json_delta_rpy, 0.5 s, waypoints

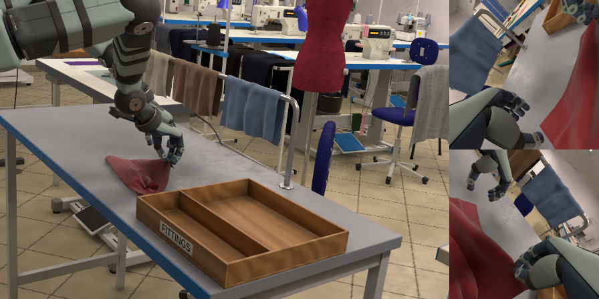R 554 -105 895, 14 0 -99, 99 4 14, 0, tips 13 37 103, 18 47 104, 3 46 104, -11 43 102. L 637 69 877, -1 -1 -100, -84 54 0, 39, tips 12 -14 104, 18 -65 105, 3 -65 105, -11 -66 102. Base. Camera -175 -1245 1354, 59 75 -30, 80 -60 9

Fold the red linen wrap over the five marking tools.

{"right": {"position": {"x": 0.0, "y": 0.1, "z": -0.2}, "thumb": {"thumb_x": 0.9, "thumb_y": 7.3, "thumb_z": -3.4}, "index": {"index_x": -0.4, "index_y": -5.1, "index_z": -2.3}, "middle": {"middle_x": 0.1, "middle_y": -1.5, "middle_z": -0.7}, "ring": {"ring_x": 0.0, "ring_y": -0.1, "ring_z": 0.0}}, "left": {"position": {"x": -16.2, "y": -6.2, "z": -18.2}, "rotation": {"roll": -0.3, "pitch": -0.5, "yaw": 1.2}, "grip": 0.45, "thumb": {"thumb_x": 1.0, "thumb_y": -2.9, "thumb_z": 0.0}, "index": {"index_x": 0.0, "index_y": 1.0, "index_z": 0.0}, "middle": {"middle_x": 0.0, "middle_y": 1.0, "middle_z": 0.0}, "ring": {"ring_x": 0.0, "ring_y": 1.0, "ring_z": 0.0}}, "base": {"forward": 0.1, "left": 0.2, "turn_left": 0.0}}
